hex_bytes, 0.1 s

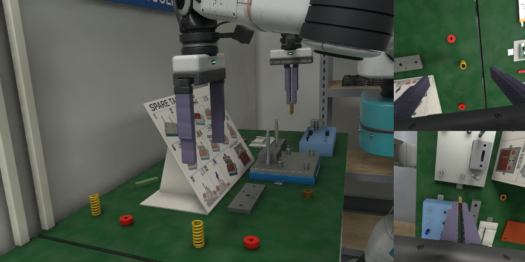R 304 166 1133, 1 100 2, -91 0 41, 6. L 5 166 619, 0 100 0, -41 0 -91, 128. Base. Camera 370, -1 22 98, 100 6 0

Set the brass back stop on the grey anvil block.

92087A7D4800800800FF3800800800800800800000800800800
